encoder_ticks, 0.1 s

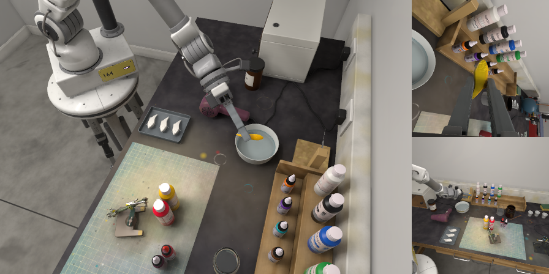R joints -40 33 -2 110 61 -30 76, 581 313 179, 84 10 -53, 53 -35 78, 20. Torso joints 309. Camera 862 87 735, -49 21 -84, 45 89 -4
1588,2424,2028,3296,2739,1703,2915,20,309

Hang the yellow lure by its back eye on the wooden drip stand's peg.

1497,2505,2010,3214,2824,1602,2818,0,309
